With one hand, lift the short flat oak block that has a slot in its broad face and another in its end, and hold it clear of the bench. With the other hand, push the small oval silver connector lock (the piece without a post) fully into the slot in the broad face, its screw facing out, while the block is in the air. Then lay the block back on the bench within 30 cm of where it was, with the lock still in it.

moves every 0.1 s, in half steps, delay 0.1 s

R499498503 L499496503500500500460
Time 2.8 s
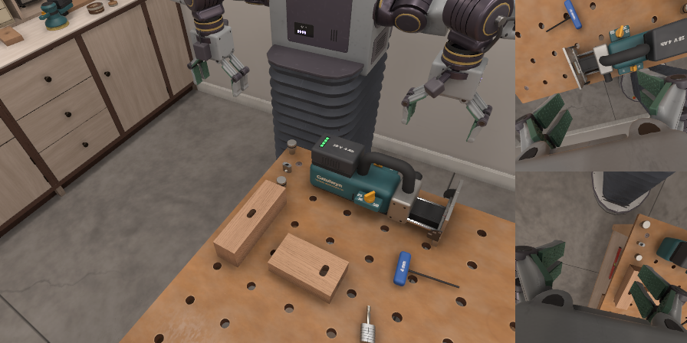C545 R464621451500600500583500444112e412578538 L578623400500600499417500556112e662598446

R502500496499504498500 L494492506500496500460
R507502486495510496500 L485484510500492500460
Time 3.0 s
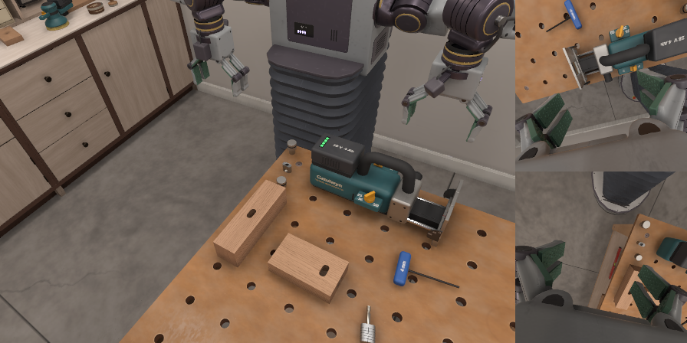C545 R464621451501600500583500444112e412578538 L578623400500600499417500556109e662598446

R515508469493520493500 L470474517500484500460
R524514449491530489500 L454464525500474500460e474460479
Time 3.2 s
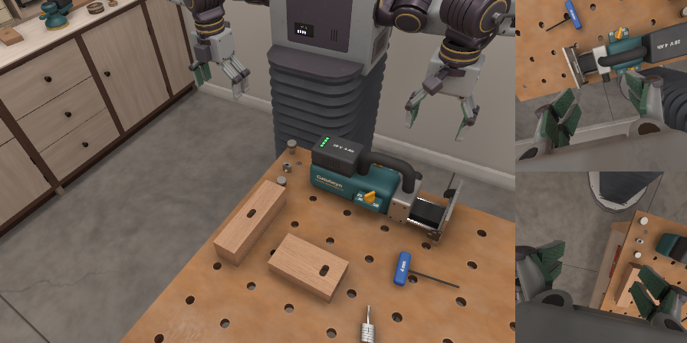C545 R465622448502600498580497440112e413579537 L576621401500600500415500553074e661596446

R531520430489540483500 L435460532500464500470
R539524416486548478500 L420462538500456500500
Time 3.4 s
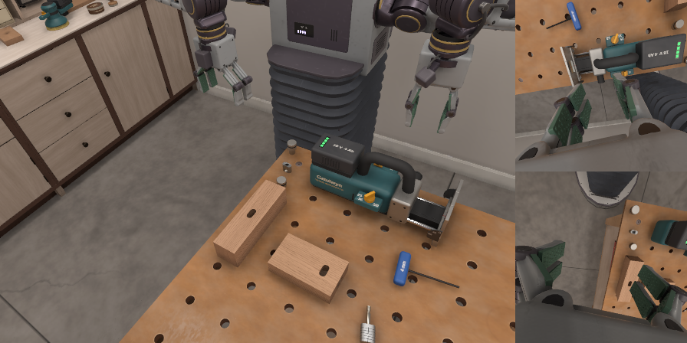C545 R468624442506600494572492431112e414580534 L571617403500600500410500543040e659592444

R541526409485554476500 L413466542498452501500
R542526406485554474500 L411480546500450500500
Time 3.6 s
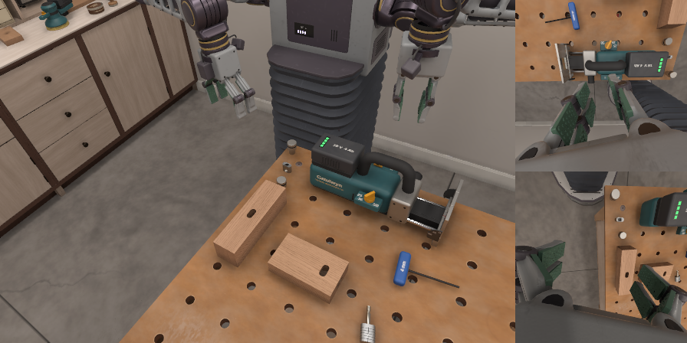C545 R472627432513598488556483419112e416582529 L562614407501600499404501527034e654586441

R544526405487554473500e527524454 L409494547501448502500e440434477
R544526405488552470500e530524454 L408508545499448503500e437436479
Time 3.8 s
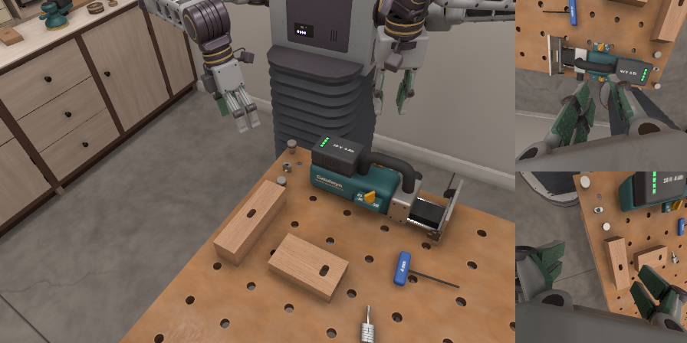C545 R477630422519596481537475411112e419584524 L552613412501600499400501509034e648579438

R544526405491552468500 L409520544499448503500e433444481
R544526405492552465500 L409530544499450503500e428452480
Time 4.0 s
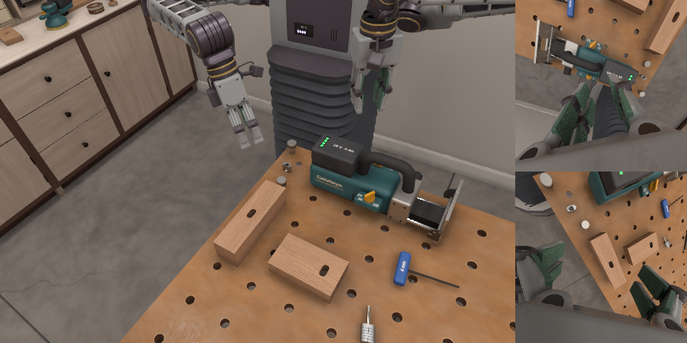C545 R481633411525593474517469406112e422586519 L543614416501600499401501490034e642572436

R544526405493550464500 L411540543499450503500e425460479
R544524405495548463500 L413548542499452503500e422462482
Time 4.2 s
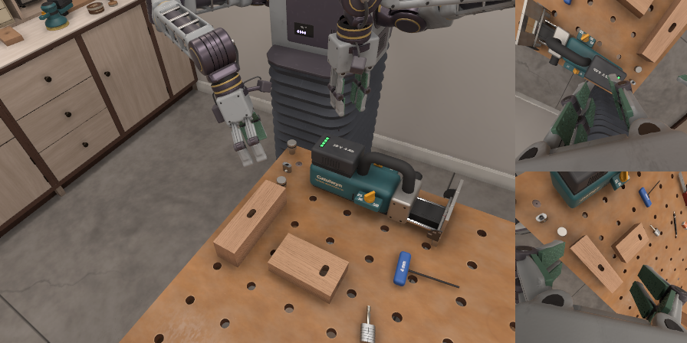C545 R486636401531589467494467406112e426590514 L533618421501600499404501472034e635566434

R544526405497548462500 L417558541501454502500e422470482
R544524405497546459500 L422564538501456502500e417476482
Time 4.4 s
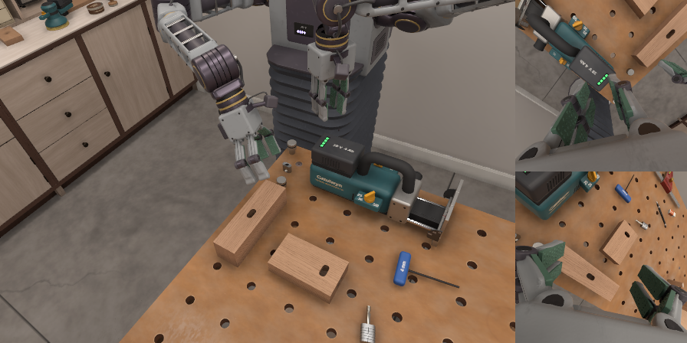C545 R491640390537584461474470408112e430594509 L524624425501600499410501456034e626562432

R542524406499544458500 L427570535499458503500e416484485
R543524408500544455500 L432574534499460503500e416492485
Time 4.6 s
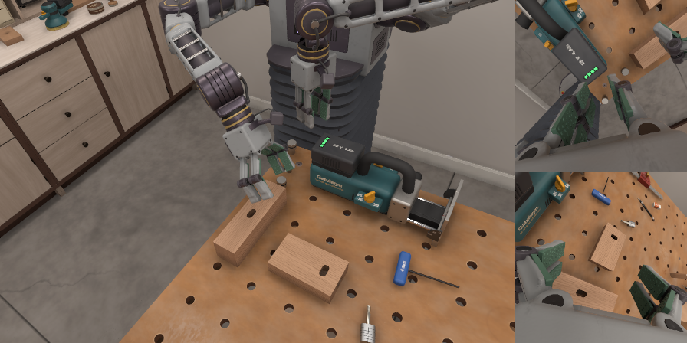C545 R495642380542579455455475414112e436598504 L516631429501600500419501442034e617559431

R542522414502540458500 L441574531499466503500e422500486
R536516422502532463500 L451566524499472503500e430504488
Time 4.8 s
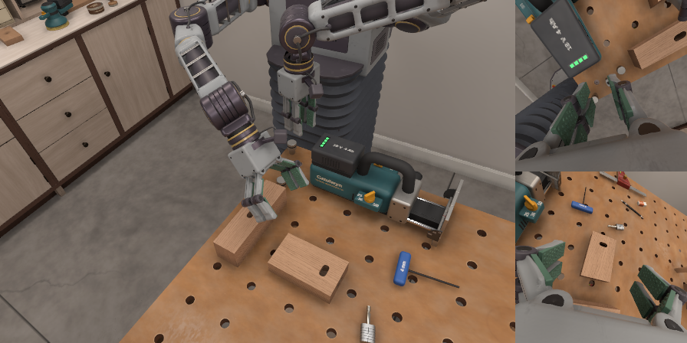C545 R500646370547572449439485422112e443604499 L509640432501600500428501431034e608558429

R527512442500524471500 L464552518499480503500
R518508465499518479500 L477534512499486503500
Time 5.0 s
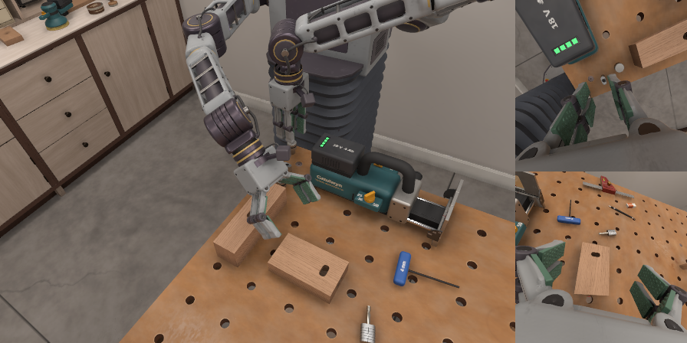C545 R503648362551567446430495429112e452608494 L504647434501600501435501424034e601558428

R510502482497512488500 L488518508498492501500
hold
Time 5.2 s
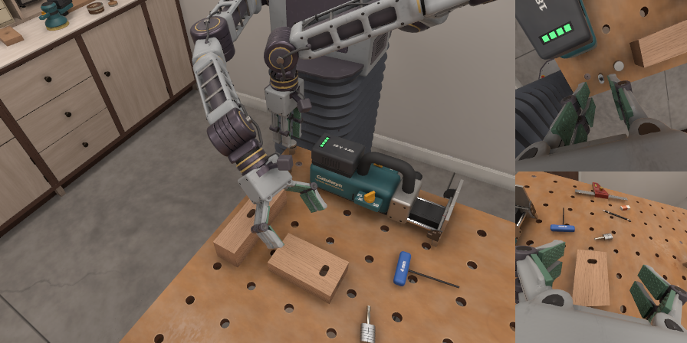C545 R505649358552564443426500433112e457610492 L502650435501600501438501422034e597558428

hold
R499496506500500500500
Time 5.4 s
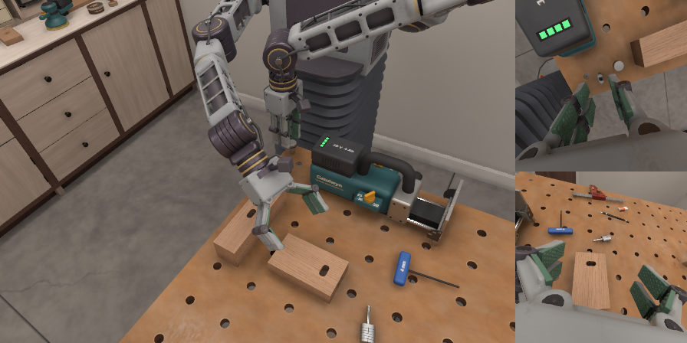C545 R505649358552563442425500434112e458611492 L502651435501600500438500421034e596558428

hold
hold
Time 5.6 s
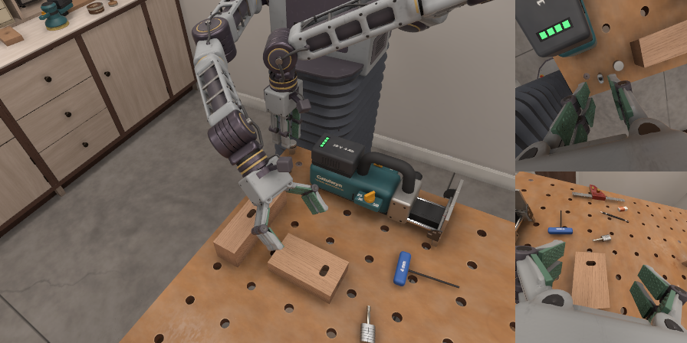C545 R505649358552563442425500433112e458611492 L502651435500600500438500421034e596558428

L499498503
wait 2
R498494508 L499496506
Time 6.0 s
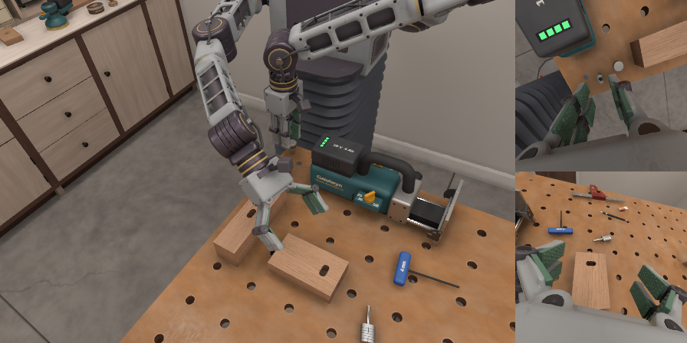C545 R505649358552563442425500433112e459611492 L502651435500600500438500421034e596558428

R499492510 L499494506
R499492510
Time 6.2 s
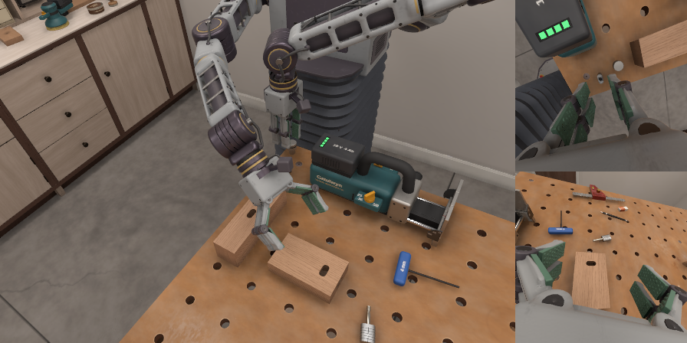C545 R505649358552563442425500433112e458611492 L502651435500600500438500421034e596558428

R500494507
hold
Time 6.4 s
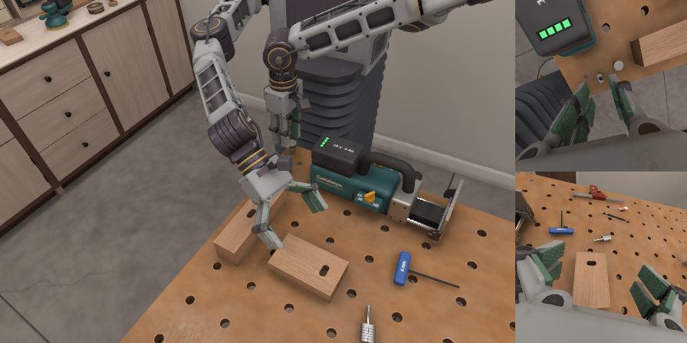C545 R505648358552563442425500433112e457610492 L502650436500600500438500421034e596558428

hold
R499498506 L499500503
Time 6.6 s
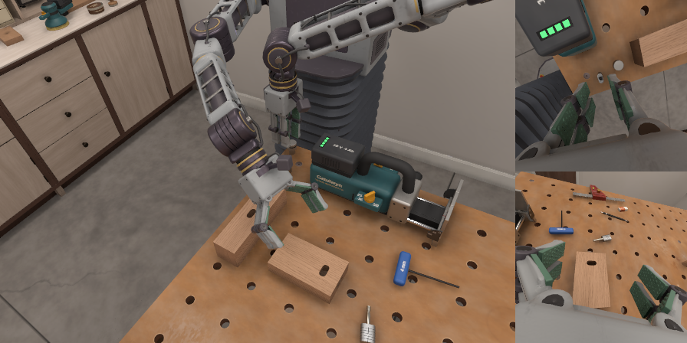C545 R505648358552563442425500433112e457610492 L502650436500600500438500421034e596558428

R499510506e509516496 L498512504e494516499
R499526506e511534495 L498528504e494534499
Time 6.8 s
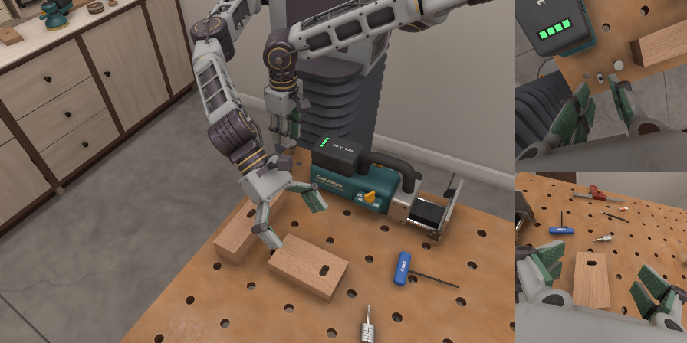C545 R505648358552563442425500433112e457610492 L502650436500600500438500421034e596558428

R499544506e512548497 L500544504e496548498
R500548504e512550497 L501548502e497550495
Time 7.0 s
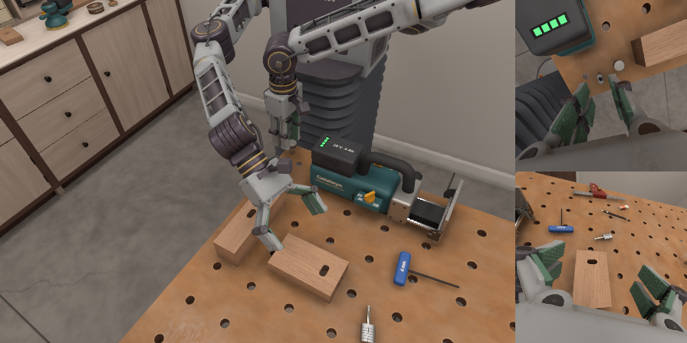C545 R505652359552563442425500433112e457613492 L502654436500600500438500421034e596561428

R500542504e512546497 L501544502e495546496
R500536504e509544496 L499538503e496542498
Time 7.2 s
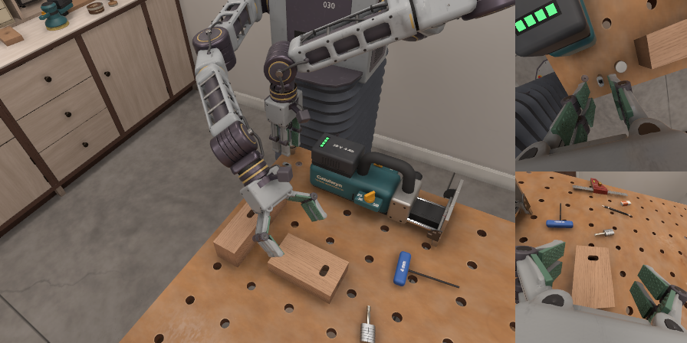C545 R505657358552563442425500433112e457619492 L502659436500600500438500421034e596566427

R499532506e509542496 L499534506e497542499
R499526506e509538496 L500526504e500542500
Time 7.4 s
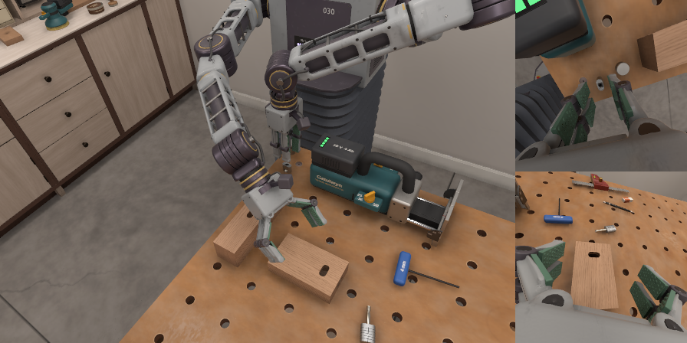C545 R505662358552563442425500433112e457623492 L502664436500600500438500421034e596570427

Re509522496 L499510503e500526500
hold
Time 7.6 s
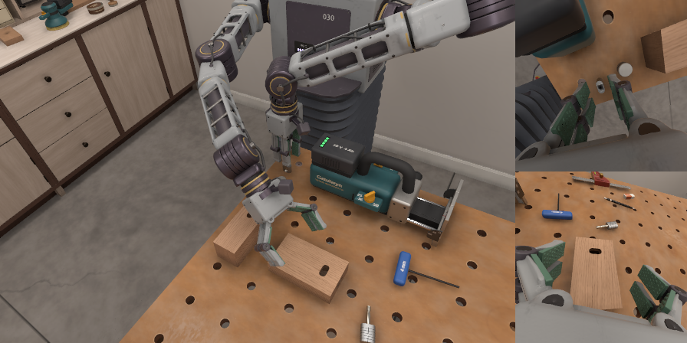C545 R505665358552563442425500433112e457627492 L502668436500600500438500421034e596575428

hold
hold
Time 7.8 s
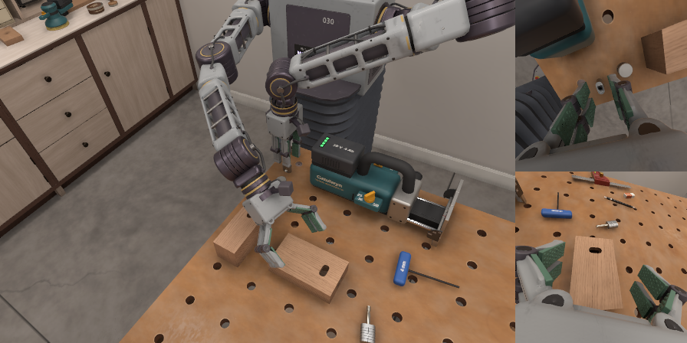C545 R505665358552563442425500433112e457628492 L502668436500600500438500421034e596576428

hold
R504502502498500501500 L499502503500500500493
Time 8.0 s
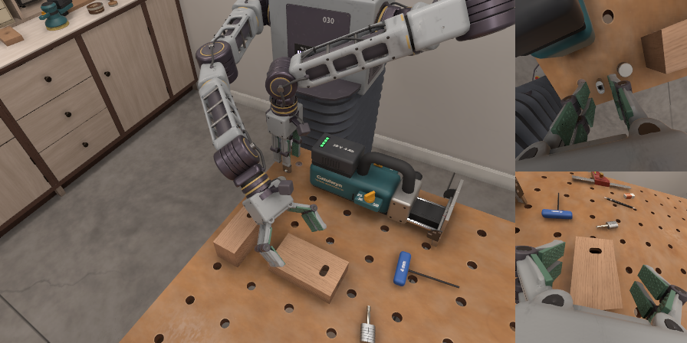C545 R505665358552563442425500433112e457627492 L502667436500600500438500421034e596575428

R507508500498498504500 L499506506
R509516496498496504500 L500512507
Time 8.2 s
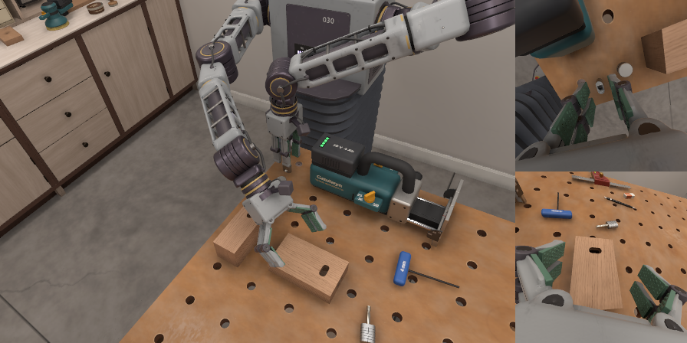C545 R505666358552563442425500433112e457628492 L502668436500600500438500421031e596575428

R511520495497496502500 L501518509
R509526496497498502500 L500520507
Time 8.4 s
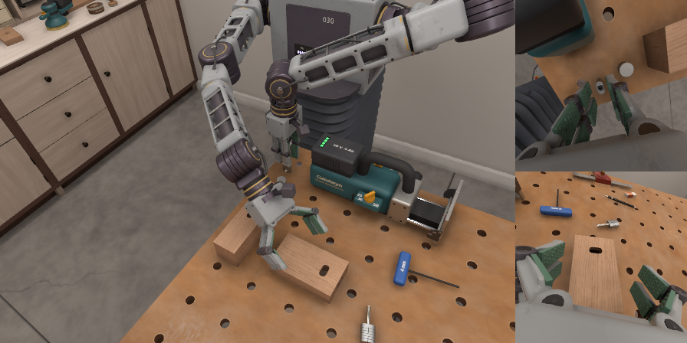C545 R506668357552563442426498432112e460628491 L502669436500600500438500421027e595576427

R508526497 L498518508
R503524498 L499516506
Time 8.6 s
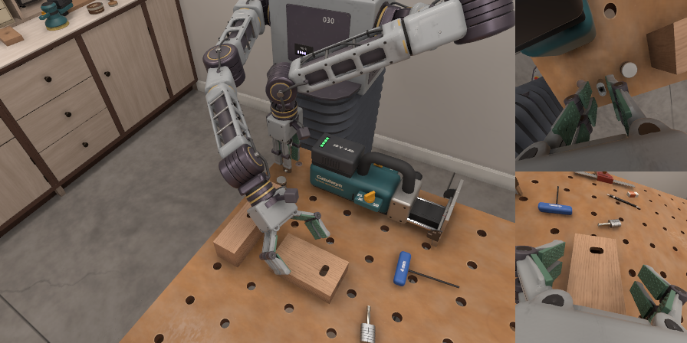C545 R507671356552563442427497432112e463630491 L502672437500600500438500421027e595577427

R506522501 L499514503
R504518502 L499510503
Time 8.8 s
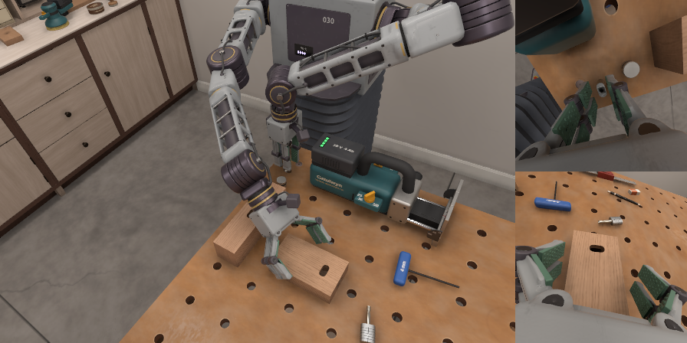C545 R507674355552563442427497432112e466631490 L502674437500600500438500421027e594577427

R502508503 L499506503
R500500504
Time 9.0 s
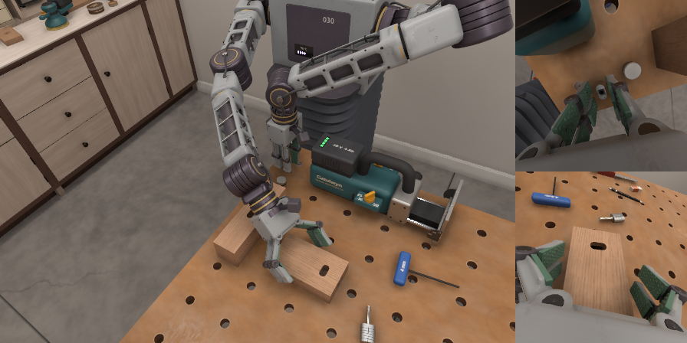C545 R508676355552563442427497432112e467632490 L502675437500600500438500421027e593578426

hold
R500496507
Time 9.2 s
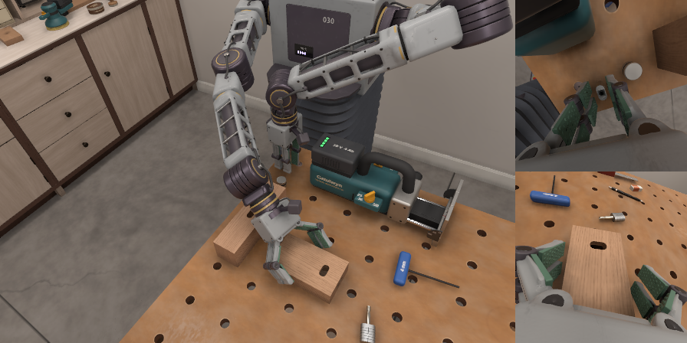C545 R508677355551563442427496432112e468633489 L502676437500600500438500421027e593578426

hold
hold
hold
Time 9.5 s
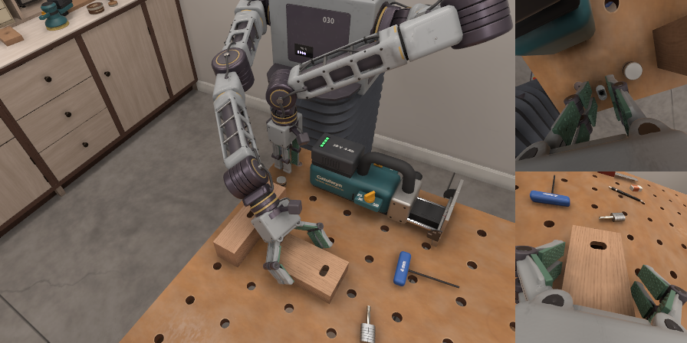C545 R508677355551563442427497432112e468633489 L502676437500600500438500421027e593578426

hold
R500496507
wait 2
R500496507500500500460 L499498503498500501473
R500496507500500500460
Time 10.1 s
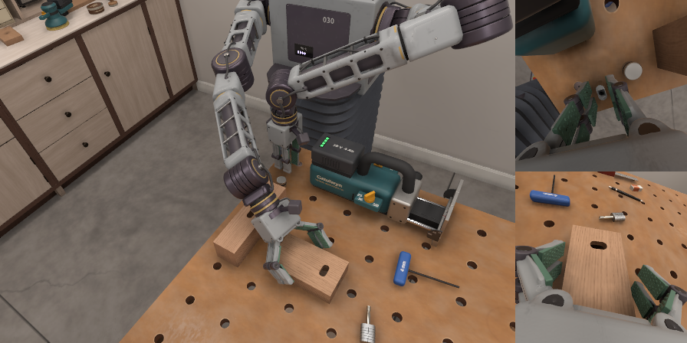C545 R508677355551563442427497432112e468633489 L502676437500600500438500421027e593578426

R500494507500500500460
R500494507500500500460
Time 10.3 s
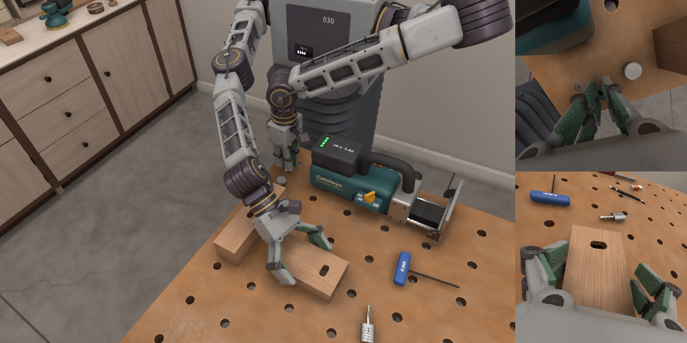C545 R508677355552563442427497432099e468633489 L502676437500600500438499421013e593578426

R500498507500502500460
R499500506500502500490
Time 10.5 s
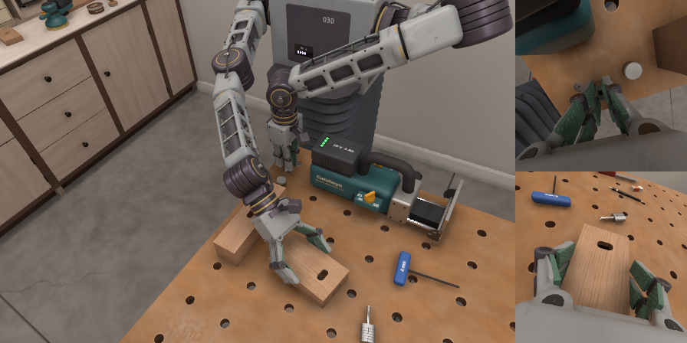C545 R508677355552563442427497431090e468633489 L502676437500600500438499421013e593578426

R500496504498500501490 L499492503
R500492504498500501490 L499484503
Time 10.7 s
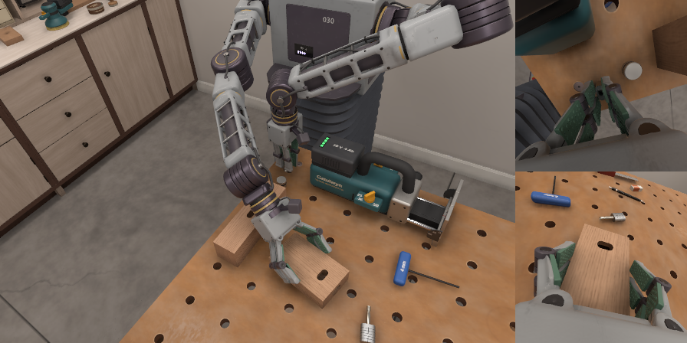C545 R508677355552563442427497432090e468633489 L502676437500600500438500421013e593578426

R500484507 L499470503
R501472509 L499454503e507486507
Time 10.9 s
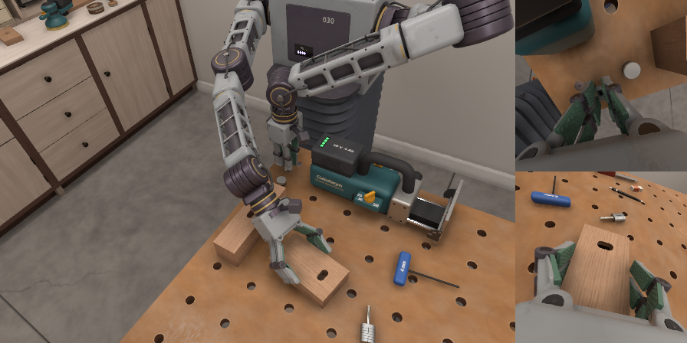C545 R508677355551563442427497432090e468633489 L502674437500600500438499421013e594578426

R501456513500500500500 L500438504e512482511
R507446522501500497500 L500426504500500500500e515482512
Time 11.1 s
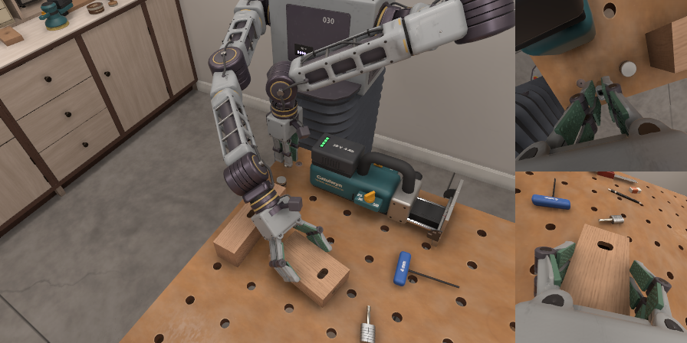C545 R508674355551563442427496432090e466632490 L502669437500600499438499421013e595576427

R507440526 L504420500500502500500e518486510
R508434528501500497500 L506416491500506500500e523488509
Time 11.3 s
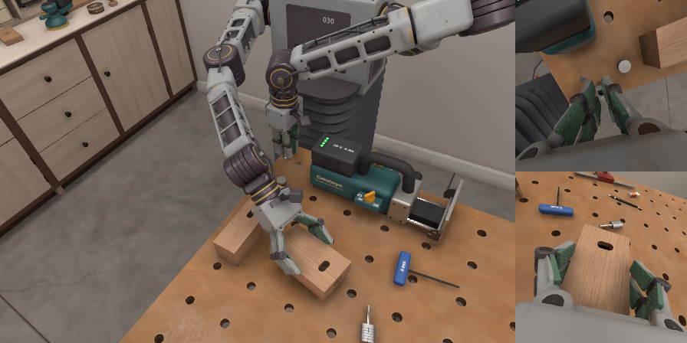C545 R509669357551563442427497432090e462629491 L502661437499600500438499421013e597574429

R510440527503500498500 L516414480500514500500e530492509
R509450525503500498500 L524412468498524501500e538498507
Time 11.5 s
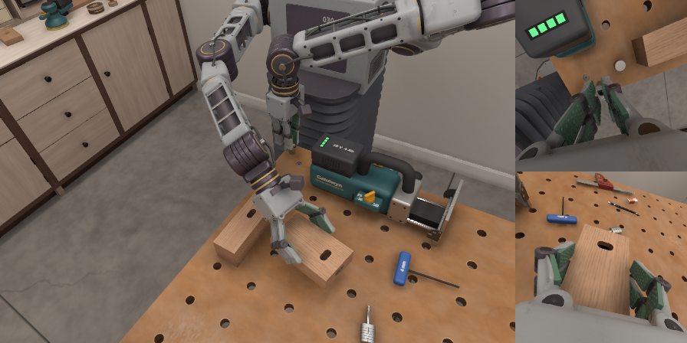C545 R510662360552563442426498432090e458626492 L503652435499600499436499423013e601572430

R507460519 L535414451497534502500e544506502
R504474514 L541418438494542502500e548514500
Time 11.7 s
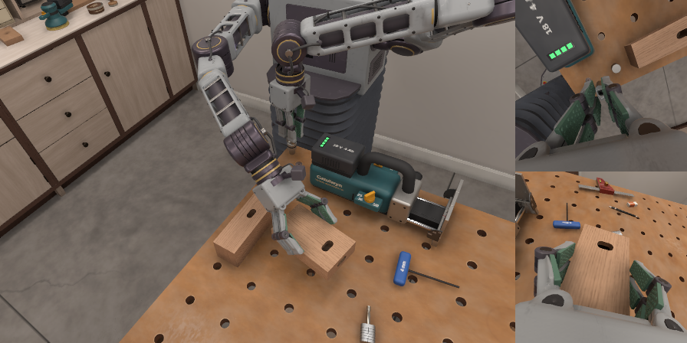C545 R511658362552563443426499432090e455623493 L506643431498600499428498431013e606571431

R501486509 L545426426494548502500e545518500
R499492506 L546434420494552502500
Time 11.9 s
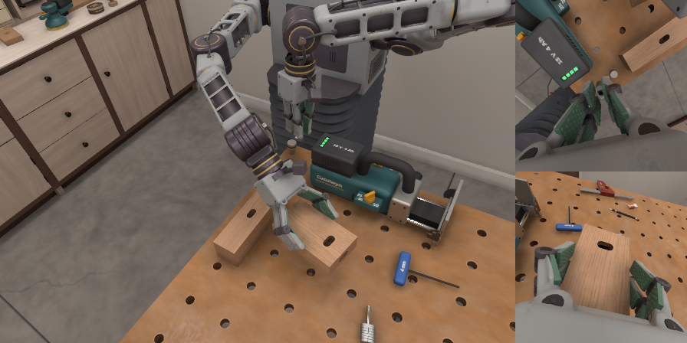C545 R512656362552563443426499432090e454622493 L510635424496600497418496443013e612573431

L544442417493554500500
R499494506499500498500 L540454415491554501500
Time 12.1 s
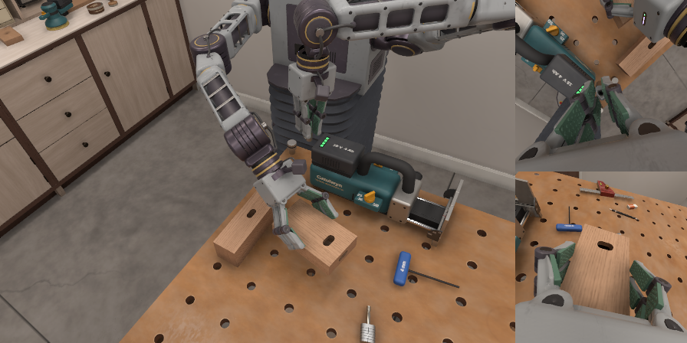C545 R512656362552563443427499432090e454622493 L515628415495600496408494460013e617575431

L534464412489556502500e515518493
L527474413490556499500
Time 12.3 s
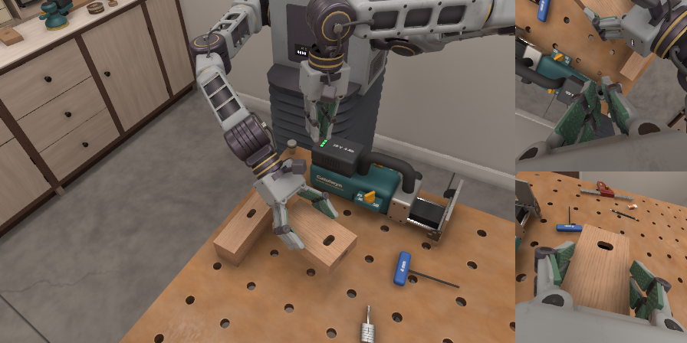C545 R511656362553563443426500432090e453622494 L519624405493600495402492480013e620578431

L522484412489554498500
L517494408488554500500
